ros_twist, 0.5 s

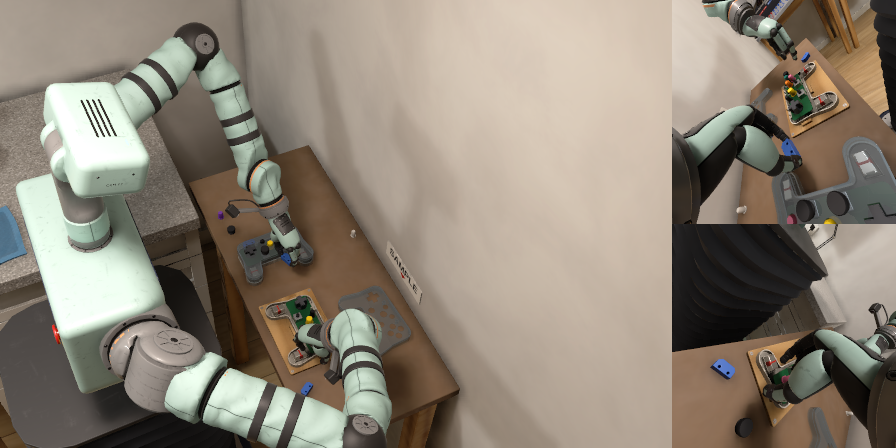R 338 -130 63, 7 3 -100, -48 88 -1, 24, tips 13 14 104, 13 65 105, 5 37 62. L 383 104 69, 0 1 -100, -30 96 1, 13, tips 13 -22 104, 12 -57 105, 5 -37 53. Base. Camera 4 -836 1452, 29 55 -78, 90 -43 3

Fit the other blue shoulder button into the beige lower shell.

right_twist: {linear: {x: -0.031, y: -0.047, z: 0.000}, angular: {x: -0.06, y: 0.04, z: 1.71}}
right_gripper: {position: 0.023}
right_thumb: {thumb_x: 0.000, thumb_y: 0.000, thumb_z: 0.000}
right_index: {index_x: 0.000, index_y: 0.000, index_z: 0.000}
right_middle: {middle_x: 0.000, middle_y: 0.000, middle_z: 0.000}
left_twist: {linear: {x: 0.032, y: -0.190, z: -0.035}, angular: {x: -0.01, y: 0.01, z: -0.54}}
left_gripper: {position: 0.000}
left_thumb: {thumb_x: 0.000, thumb_y: 0.000, thumb_z: 0.000}
left_index: {index_x: 0.000, index_y: 0.000, index_z: 0.000}
left_middle: {middle_x: 0.000, middle_y: 0.000, middle_z: 0.000}
cmd_vel: {linear: {x: 0.000, y: 0.000}, angular: {z: 0.000}}
